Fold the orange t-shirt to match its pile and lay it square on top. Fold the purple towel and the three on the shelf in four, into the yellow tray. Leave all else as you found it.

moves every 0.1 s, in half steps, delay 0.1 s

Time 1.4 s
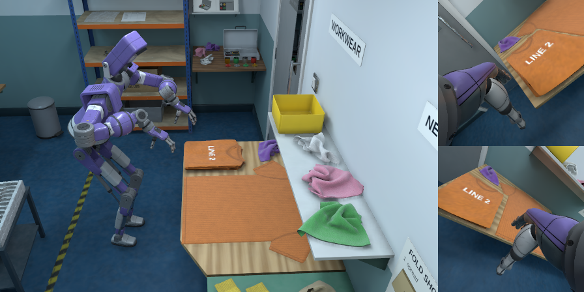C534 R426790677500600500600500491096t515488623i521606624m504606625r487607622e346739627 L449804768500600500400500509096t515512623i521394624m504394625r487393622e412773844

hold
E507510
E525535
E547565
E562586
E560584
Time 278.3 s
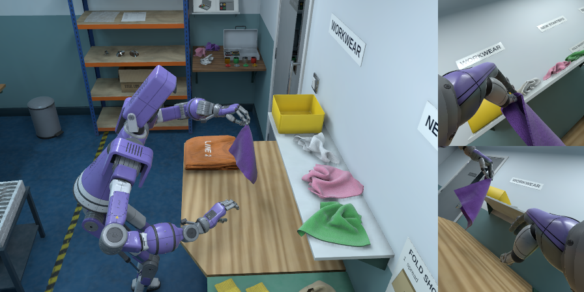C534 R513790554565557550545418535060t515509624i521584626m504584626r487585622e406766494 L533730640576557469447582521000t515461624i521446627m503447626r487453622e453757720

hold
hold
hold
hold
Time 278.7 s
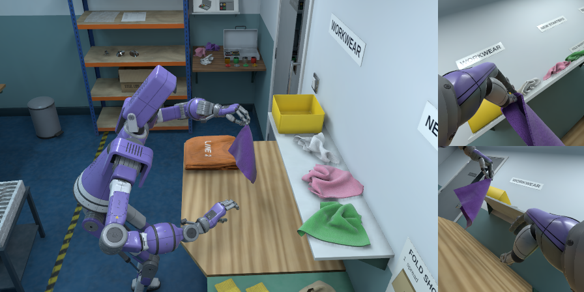C534 R513790554565557550545418535060t515509624i521584626m504584626r487585622e406766494 L533730640576557469447582521000t515461624i521446627m503447626r487453622e453757720

hold
hold
hold
hold
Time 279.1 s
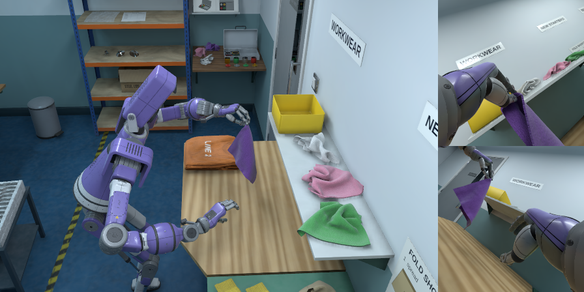C534 R513790554565557550545418535060t515509624i521584626m504584626r487585622e406766494 L533730640576557469447582521000t515461624i521446627m503447626r487453622e453757720

hold
hold
hold
hold
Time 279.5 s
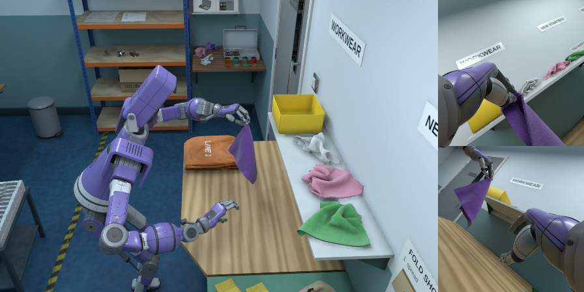C534 R513790554565557550545418535060t515509624i521584626m504584626r487585622e406766494 L533730640576557469447582521000t515461624i521446627m503447626r487453622e453757720

hold
hold
hold
hold
hold
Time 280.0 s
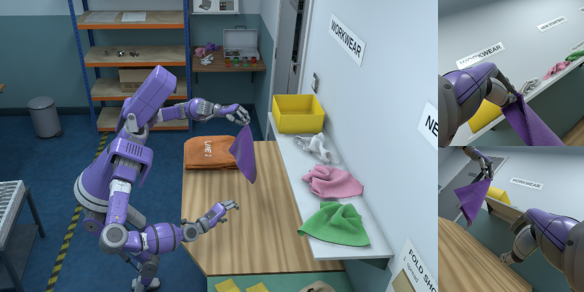C534 R513790554565557550545418535060t515509624i521584626m504584626r487585622e406766494 L533730640576557469447582521000t515461624i521446627m503447626r487453622e453757720

hold
hold
hold
hold
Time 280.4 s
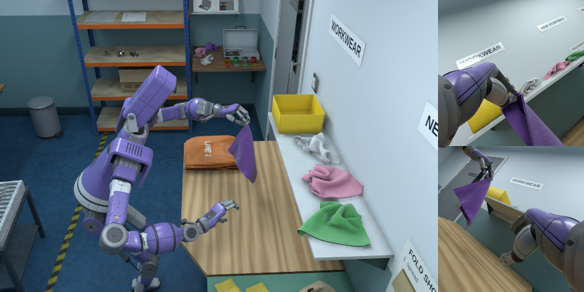C534 R513790554565557550545418535060t515509624i521584626m504584626r487585622e406766494 L533730640576557469447582521000t515461624i521446627m503447626r487453622e453757720

hold
hold
hold
hold
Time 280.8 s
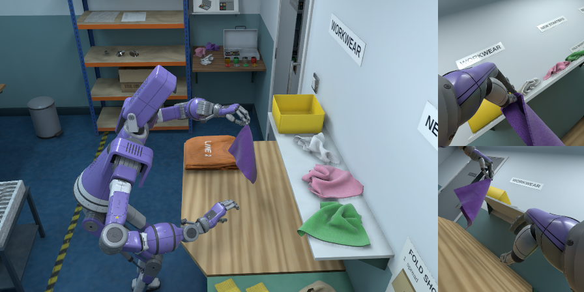C534 R513790554565557550545418535060t515509624i521584626m504584626r487585622e406766494 L533730640576557469447582521000t515461624i521446627m503447626r487453622e453757720

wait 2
B498500500
B488500500
L500500500 B473500499
L492496500500500500500 B458500499
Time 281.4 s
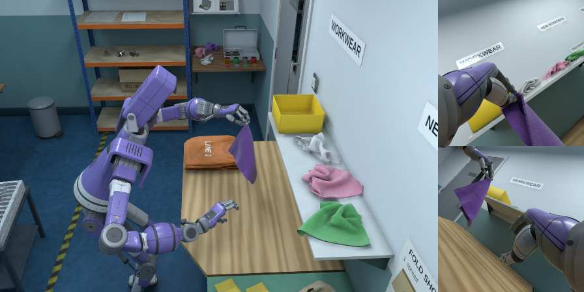C534 R513790554564557550545418535060t515509624i521584626m504584626r487585622e404766494 L533730640576557469447582521000t515461624i521446627m503447626r487453622e451757720

B448500499
B445500499
B451501499
B463501499
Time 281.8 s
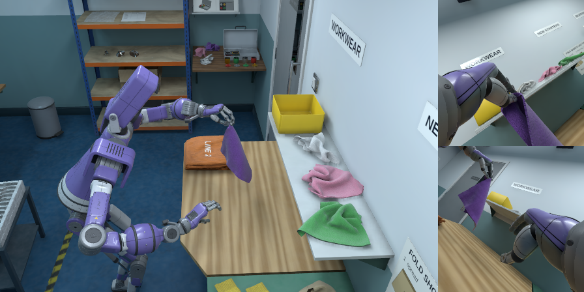C534 R491790552565557550545418535060t515509624i521584626m504584626r487585622e384766493 L512729639576557469447582522000t515461624i521446627m503447626r487453622e432757719

R504502500 B481500499
hold
hold
hold
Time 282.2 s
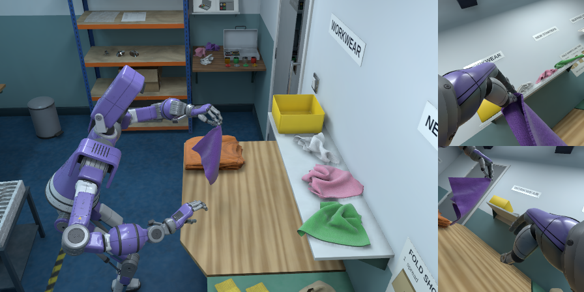C534 R480789552565557550545418535060t515509624i521584626m504584626r487585622e373766492 L500729638576557469447582522000t515461624i521446627m503447626r487453622e422757718

hold
hold
hold
hold
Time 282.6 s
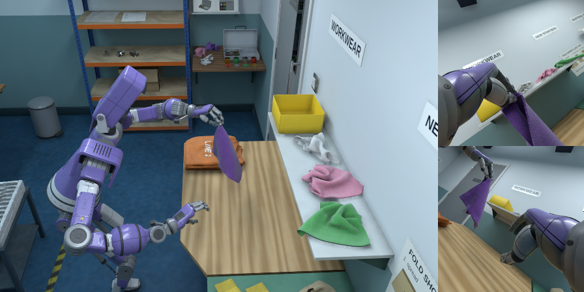C534 R481790552565557550545418535060t515509624i521584626m504584626r487585622e374766492 L502730638576557469447582522000t515461624i521446627m503447626r487453622e422757718

hold
hold
hold
hold
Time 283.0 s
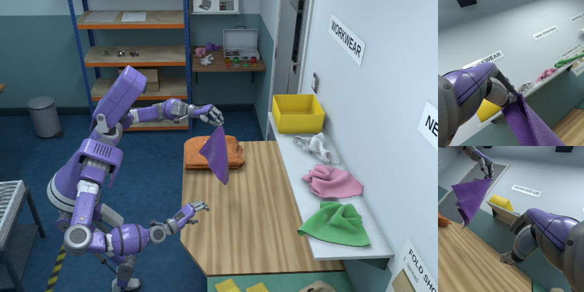C534 R481790552565557550545418535060t515509624i521584626m504584626r487585622e374766492 L502730638576557469447582522000t515461624i521446627m503447626r487453622e422757718

hold
hold
hold
hold
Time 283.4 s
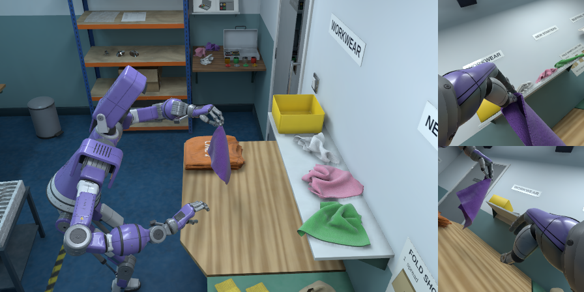C534 R481790552565557550545418535060t515509624i521584626m504584626r487585622e374766492 L502730638576557469447582522000t515461624i521446627m503447626r487453622e422757718

hold
hold
hold
hold
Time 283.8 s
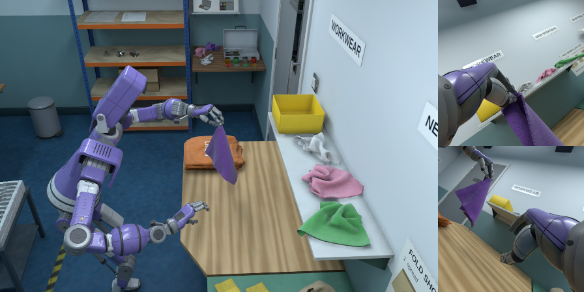C534 R481790552565557550545418535060t515509624i521584626m504584626r487585622e374766492 L502730638576557469447582522000t515461624i521446627m503447626r487453622e422757718

hold
hold
hold
hold
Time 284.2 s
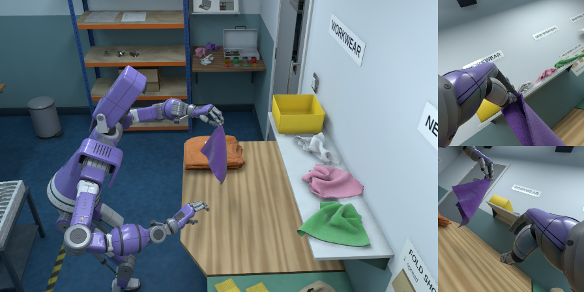C534 R481790552565557550545418535060t515509624i521584626m504584626r487585622e374766492 L502730638576557469447582522000t515461624i521446627m503447626r487453622e422757718

hold
hold
hold
hold
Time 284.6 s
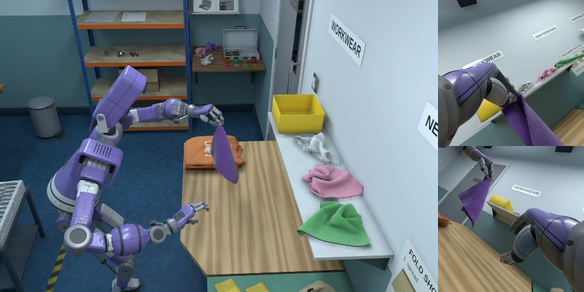C534 R481790552565557550545418535060t515509624i521584626m504584626r487585622e374766492 L502730638576557469447582522000t515461624i521446627m503447626r487453622e422757718

hold
hold
hold
hold
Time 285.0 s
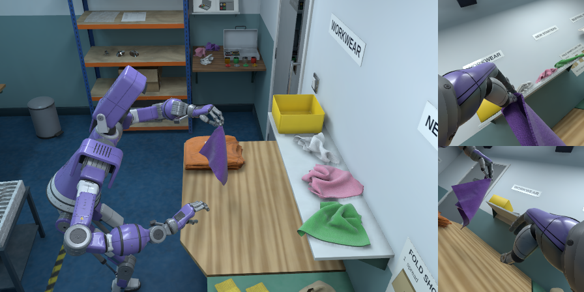C534 R481790552565557550546418535060t515509624i521584626m504584626r487585622e374766492 L502730638576557469447582522000t515461624i521446627m503447626r487453622e422757718

hold
hold
hold
hold
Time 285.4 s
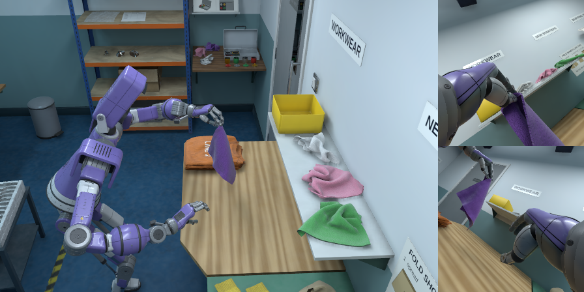C534 R481790552565557550545418535060t515509624i521584626m504584626r487585622e374766492 L502730638576557469447582522000t515461624i521446627m503447626r487453622e422757718

hold
hold
hold
hold
